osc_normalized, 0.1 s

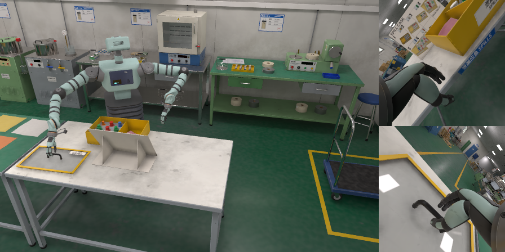R 570 -564 60, 1 0 -100, 88 -48 1, 30, tips 13 19 104, 18 61 105, 3 63 105. L 387 277 67, 0 0 -100, -78 62 0, 40, tips 12 -13 104, 18 -66 105, 3 -66 105. Base. Camera 2422 -199 1232, -82 28 -50, 32 95 1

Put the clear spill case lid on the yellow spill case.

[-0.004, -0.002, -0.025, 0.000, 0.000, 0.000, 0.48, 0.001, 0.059, -0.014, 0.000, -0.034, -0.008, 0.000, -0.012, -0.008, 0.000, 0.000, 0.000, 0.000, 0.000, 0.000, 0.01, 0.000, 0.000, 0.000, 0.000, 0.000, 0.000, 0.000, 0.000, 0.000, 0.000, 0.000, 0.000]
